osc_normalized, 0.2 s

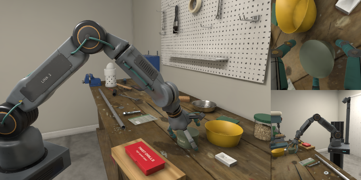R 441 -541 38, 47 -28 -83, -72 43 -55, 120, tips 0 -68 146, 59 34 147, -58 34 147. Camera -264 -652 421, 86 44 -25, 45 -89 -4

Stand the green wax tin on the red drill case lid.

[0.000, 0.000, -0.004, 0.000, 0.000, 0.000, -0.69, 0.000, 0.000, 0.000, 0.000, 0.000, 0.000, 0.000, 0.000, 0.000]
